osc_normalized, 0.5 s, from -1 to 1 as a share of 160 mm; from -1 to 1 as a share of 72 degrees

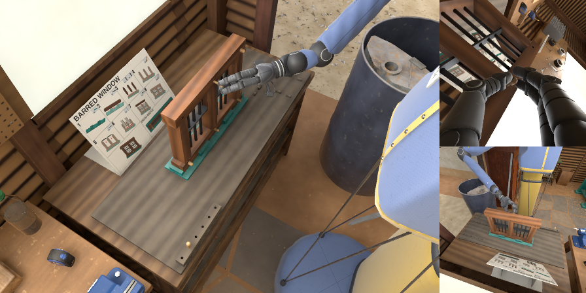R 674 -186 327, 73 67 -13, -32 50 80, 2, tips 0 -12 177, 15 8 177, -15 16 179. Base. Camera 345 605 1239, 22 -51 -83, -91 -41 0

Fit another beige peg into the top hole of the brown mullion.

[0.016, -0.005, 0.000, 0.000, 0.000, 0.000, 1.00, 0.000, -0.025, 0.006, 0.000, 0.000, 0.000, 0.000, 0.034, 0.007, 0.000, 0.000, 0.000]
